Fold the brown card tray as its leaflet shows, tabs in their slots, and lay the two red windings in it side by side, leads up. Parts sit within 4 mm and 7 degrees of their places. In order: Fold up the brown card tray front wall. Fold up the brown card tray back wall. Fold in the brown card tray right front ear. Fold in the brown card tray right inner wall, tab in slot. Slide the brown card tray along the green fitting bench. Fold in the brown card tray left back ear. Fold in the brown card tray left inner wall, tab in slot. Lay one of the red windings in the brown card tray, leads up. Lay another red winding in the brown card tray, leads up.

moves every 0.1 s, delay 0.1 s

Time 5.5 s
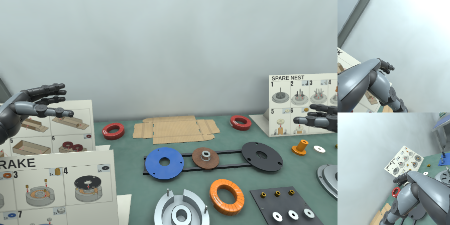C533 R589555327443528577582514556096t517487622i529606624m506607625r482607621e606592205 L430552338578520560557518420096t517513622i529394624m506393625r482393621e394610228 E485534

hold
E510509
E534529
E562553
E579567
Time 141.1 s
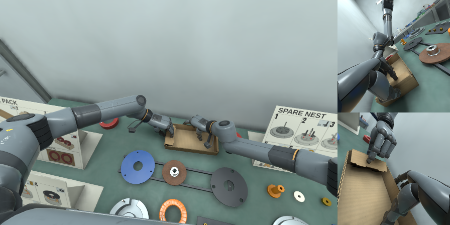C552 R534674355484597520439475575071t516482619i528596626m506544575r487540567e606591270 L501668342530595492406531513012t517473624i525435625m506456573r487459565e412586297 E506552

hold
hold
hold
Rm500500502
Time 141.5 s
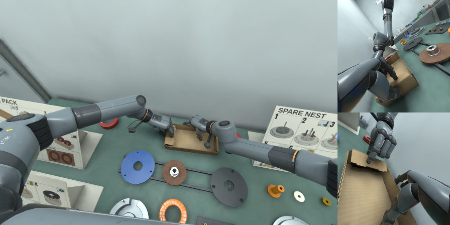C552 R534674355484597520439474575071t516482618i528597626m506544575r487540567e606591269 L501668342530595492406531513012t517473623i525434625m506456575r487459567e412586297 E506552

Li500500501
Ri500497500
hold
Ri500498500
hold
Ri500498501
Li500500499
Ri500496501
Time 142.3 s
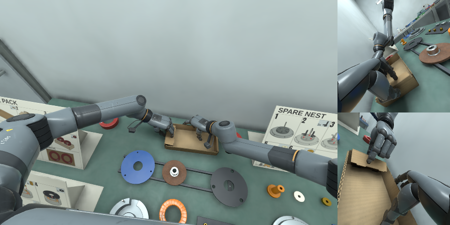C552 R534674355484597520438474575071t516483618i528597626m506544575r487540567e606591270 L501668342530595492406531513012t517473623i525434625m506456575r487459567e412586297 E506552

Ri500496501
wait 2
Ri500497501
Ri500497500
Ri500497500 L501502500502499500500i500501500
Ri500498500 L501503499503499500500
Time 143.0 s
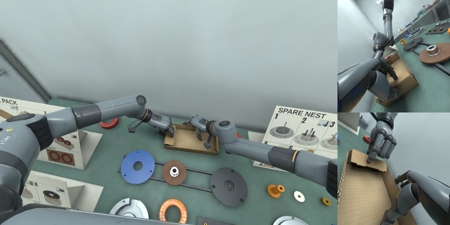C552 R534674355484597520439474575071t516483618i528597626m506544575r487540567e606591269 L501668342530595492406531513012t517473624i525433625m506456575r487459567e412586297 E506552

Li500501501
Ri500498501
R501501501500500500500 L501501501
hold
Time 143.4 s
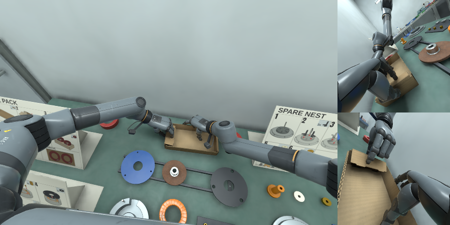C552 R534674355484597520438474574071t516483618i528597626m506544575r487540567e606591269 L501668342531595495406531513012t517473624i525434625m506456575r487459567e411586296 E506552

hold
Ri500499500m500500501
Ri500500499 Li500500499
Ri500501499
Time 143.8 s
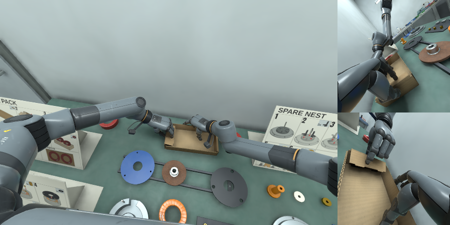C552 R534673355484597520439474575070t518483618i528595626m506544576r487540567e606590270 L501668342530595495406531513012t517474624i525434626m506456575r487459567e410586296 E506552

Ri500502500
Rt500501501i501506499m500500499
Rt499501501i501508499m500500499
R500502500i501507498
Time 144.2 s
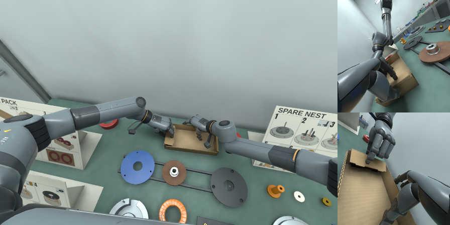C552 R534673355484597520438474575072t518483618i528598626m506544575r487540567e606591269 L501668342530595495406531513012t517474624i525434625m506456575r487459567e410586296 E506552

Li500501500
L500503500
L500505500499500501500
L501506501496500505500
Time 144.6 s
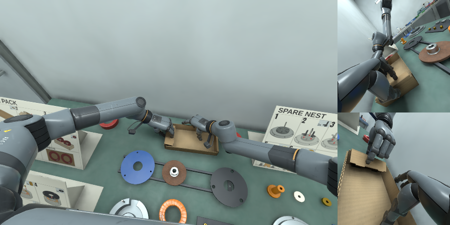C552 R534673355484597520439475575076t517482619i529605624m506544575r487540567e606590270 L501668342531595495406531513012t517474624i525434625m506456575r487459567e410586296 E506552

L502507501492500507500
L501507502489500506500
L501506502490500504500i500500501
L500504502494500502500
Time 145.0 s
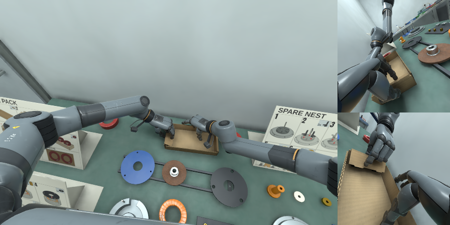C552 R534673355484597520439475575076t517482619i529605624m506544575r487540567e606590270 L501671342524596485404525510012t517474624i525434625m506456575r487459567e415586299 E506552

Rt499501500 L499502501
hold
Li500502499
hold
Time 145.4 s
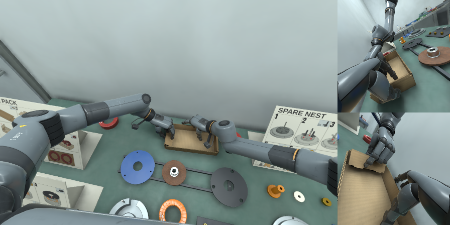C552 R534673355484597520439475575076t516482618i529605624m506544575r487540567e606590270 L501671342522595479403524509013t517474624i525432626m506456575r487459567e418586300 E506552

Lt500497500i500504499
Rm500500501 L499504501497500501500t500495500i500502500
L499506502493500501500i500501500
L499507502t500501500i500502500
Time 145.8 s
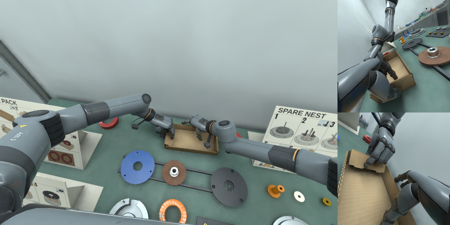C552 R534673355484597520439475575075t516483618i529605624m506544575r487540567e606590270 L501672342522595478403524508011t517471624i525432625m506456575r487459567e419587301 E506552

L499509501t501496499i500507498r500500499
L498511501t501494498i499508498m500500498r500500497
L498512501499500501500t501493498m500500498
L497514501499500502500m500501498r500500497
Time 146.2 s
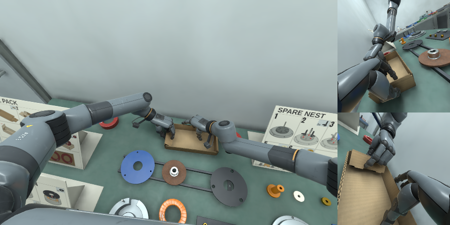C552 R534673356484597520439474575074t516483619i529605624m506544575r487540567e606591270 L501672343522594474403524508010t517472624i525434625m506455572r487459565e421588302 E506552

L497516501499500503500m500501499r500500498
Rt501500500 L497518500499501504500m500502499r500500498
L496519500499501505500
Rt501499500 L496520500499501507500
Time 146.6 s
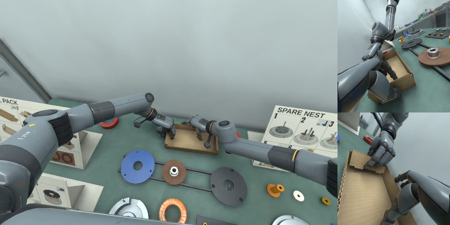C552 R534673356484597520439474575074t516484619i529605624m506544575r487540567e606591271 L502673343518595475403521510011t517473623i525437624m506454569r487459561e423588303 E506552

L496521500499501507500t501491498i500505499m500502500e510500504
L495521500499501506500t501489498i500506499r500500501
L495521501498500506500i500506498m500501500r500500501
Rt502499500 Lt501487497i500506498r500499501
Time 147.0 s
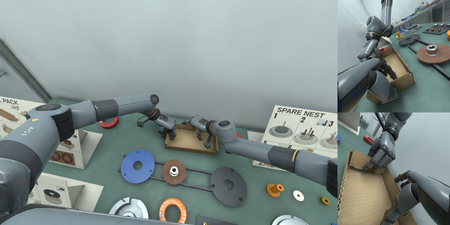C552 R534673356484597521438474574073t516484619i529605624m506544575r487540567e606591271 L502674343508597478401511512010t517473623i525439624m506454566r487459558e424585306 E506552

hold
L493518501t501485496i500506498m500502500r500500501
hold
hold
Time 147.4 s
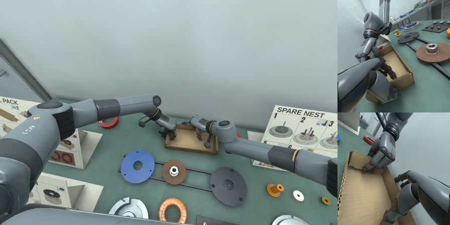C552 R534673356484597521438474574074t516484620i529605624m506544575r487540567e606591271 L502675343505597478401508513010t517473623i525441623m506453564r486457556e425584307 E506552

hold
Lm500502500r500500501
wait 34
Rt502499499
hold
hold
hold
hold
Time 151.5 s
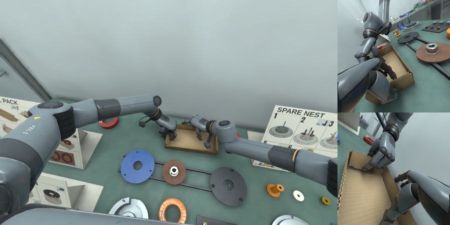C552 R534673356484597521438474574073t517484619i529605624m506544575r487540567e605591271 L502675343504597478401507513010t517474623i525442622m506453563r486457556e425584307 E506552

hold
hold
hold
Rt501499500
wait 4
Rt500499500
hold
L493516501t501483496i499506498
R499505503 L492512501t501482496i499507498
R499507503 L492507502
R500507503 L492503502
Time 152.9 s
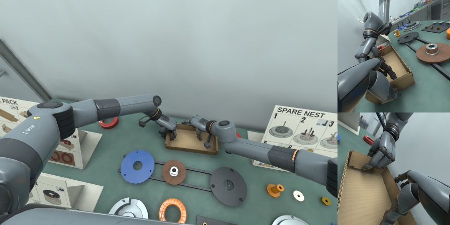C552 R533673356484597520439474575075t516483619i529605624m506544575r487540567e605591271 L502675342504597477401507513010t517473623i525441623m506453564r486456556e425584306 E506552

L492500502497498497500
R501506501 L494499502497498496500i499510497
L496499501498499496500t502485496i499514495
L497502501
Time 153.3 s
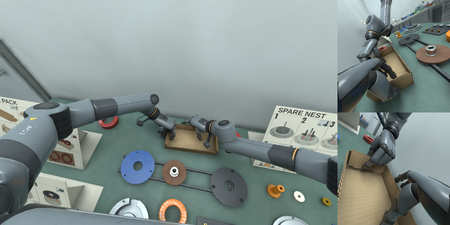C552 R534673355485597520438475575075t517482619i529605624m506543574r487540567e606590271 L501673342507597475401510511006t516469623i525438624m506454563r486457557e424584305 E506552

Rt500501500m500501501 L498504501
L498507501499500501500
L498510500499500502500
L498513500499500502500
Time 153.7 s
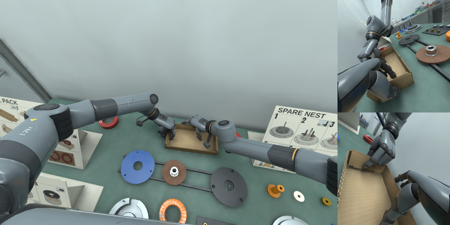C552 R534674356485597520438475575075t517483619i529605624m506544574r487540567e606590271 L501674342508597476401511512005t516468623i525439624m506455563r486457556e424585305 E506552

L498515500499500502500
L498516499499500503500t502485496i499512496
L498518499
R500506501500497501500 L498519499497501502500
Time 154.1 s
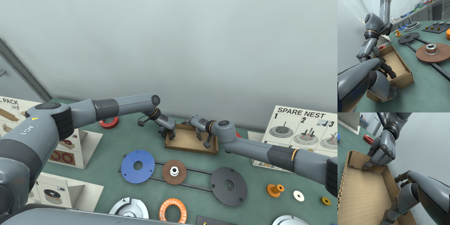C552 R534674356485597520438475575074t516484619i529605624m506544575r487540567e606591271 L501674343505597478401507512005t517469623i525440624m506454562r486457555e425584306 E506552

R499506500500495501500 L497519499497500501500
R499506501500494501500
R498506500500494501500 L497518499
hold
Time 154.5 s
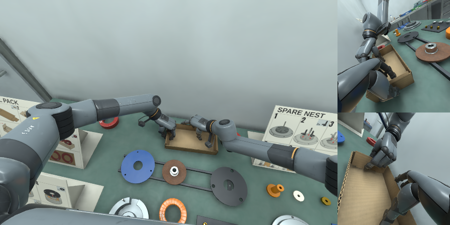C552 R534674356483597519434475571075t518484619i529606623m506544575r487540567e605590272 L501675343504598479401506513005t517469623i524442623m506454561r486457555e425584306 E506552

hold
Rt498500500 Lr500500501
Ri500498501
R500506501501500500500 L497515500495499499500t501487496i499506498
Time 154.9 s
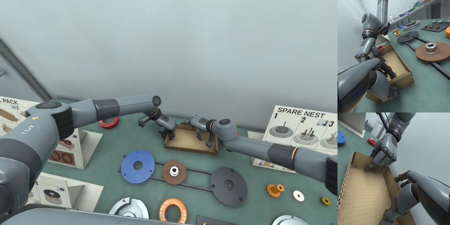C552 R533674356483597519434475571075t518484619i529607623m506544575r487540567e605590272 L501675343503598479401506513004t517470624i524443623m506454561r486457555e425584306 E506552

R501506502501504500500t498500500i500497501 L497510500495499497500t501489497i500504499
R503506503500506500500t498500500i500496501 L496505501495498493500t501490498i500502499
R504506503500508500500 L495500501495496489500t501491498i500502499e492508492
R504506503501506500500 L495498501496496489500t501492498i500502499r500501501
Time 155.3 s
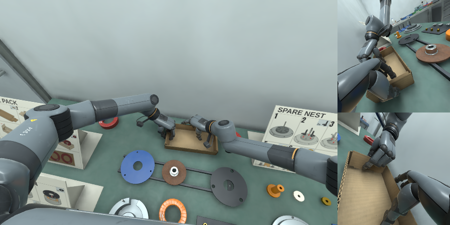C552 R533673356485597520439475575074t516483619i529604624m506544574r487540567e605590271 L501674342510597476402513512006t516470624i525441624m506454563r486456556e424585305 E506552

R504506502501503501500i500501500m500499501 L496499501497497492500t501494498i500502499m500501501r500501501
Ri500502500 L498500501497498495500t501496499m500501502r500501502
Lt501496499i499506498
L500502501499500499500t501494499i499509497m500500501
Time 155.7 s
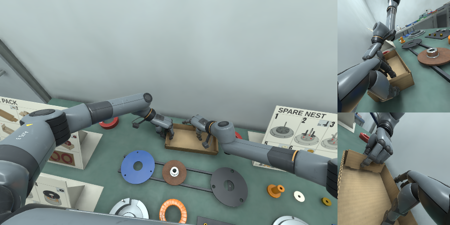C552 R534674356485597521442475578076t515483618i529606624m506544574r487540567e606591270 L500673342520594474403523508005t516468623i525438624m506456565r486457558e421587302 E506552

Rt501501501 L500502501t501493498i499511496m500500499r500500499
Lt501493498i499510497
Lt501492498i499510497m500500499
Rt501501501 Lt502488497i499513495
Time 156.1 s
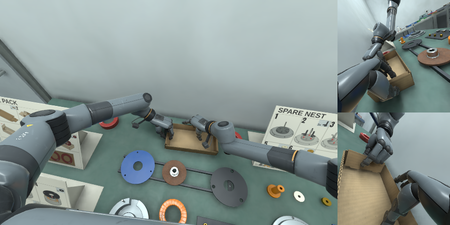C552 R534674356485597521442475578075t515482618i529605624m506544574r487540567e606591270 L500673342521594474403524508003t516468623i525440624m506456564r486457557e421587302 E506552

Rm500500502 L499501502i499514495
Rt502501501 Lt502487496
Li499515494r500500499
Rt502501500 L499503502
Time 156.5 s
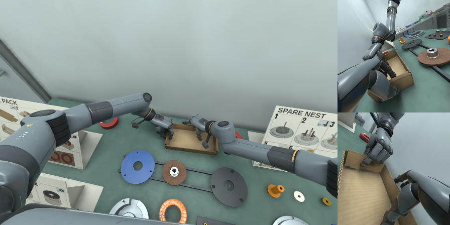C552 R534673356486597521442475578075t516482619i529605624m506543575r487540567e606591270 L500673342521594474403523508002t517467623i525440624m506455564r486457557e421587302 E506552

L500505502
R502506501 L500507502500500501500
L500510502500501503500
L500513501499501505500
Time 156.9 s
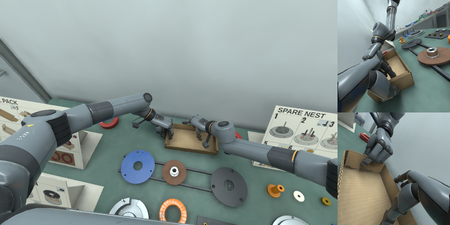C552 R534674356486597521442474577075t516483618i529605624m506544575r487540567e606591270 L501673343520595475403523509002t517467623i525441624m506455563r486457556e422588302 E506552

L500514501499501507500t501486496i499512496
L501516501499501508500
L501518500499502507500
R500507501500498500500 L501519500499502506500
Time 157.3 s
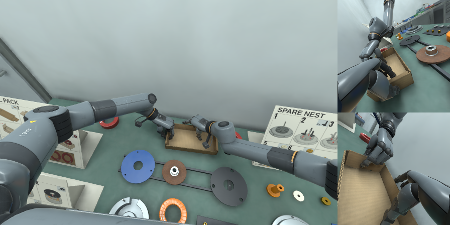C552 R535674357485597521442474577074t516484619i529605624m506544576r487540567e606592271 L501674343510597477402513511001t517466623i524443623m506455562r486457555e423586305 E506552

R499507501499495500500 L500519500498501506500
R499506501499494501500t502499500 L500518500
R499506501500493501500m500499500 L500516500496500502500
R499506500500495501500m500501500
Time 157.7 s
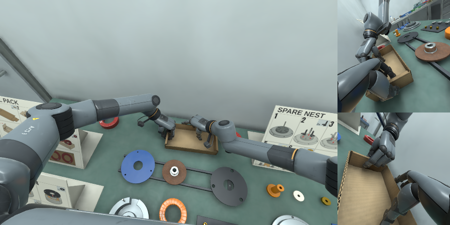C552 R534674356484597520437475574074t517484619i529605624m506543575r487540567e606591272 L501675343504598478401507513000t517467623i524446623m506455562r486457555e425584306 E506552

Rm500501500
hold
hold
Rt499500500 Lt501490497i500504498m500500501
L499514500t500498500i500501500r500500501
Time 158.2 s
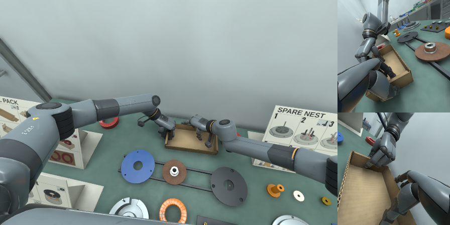C552 R534674356484597519436475572075t518483619i529605624m506544575r487540567e606591272 L501675343504598478401507513000t517467623i524446623m506455562r486457555e425584306 E506552

Lt500501500i500499500r500500501
R500505500t499500500 L499512500t500501500i500498500m500500501
R501498501500502501500t498500500 L499505501497499501500t500501499i500497500m500500501r500500501
R502489502501506500500m500499500 L499497501498499500500t500501499i500497500e498495502
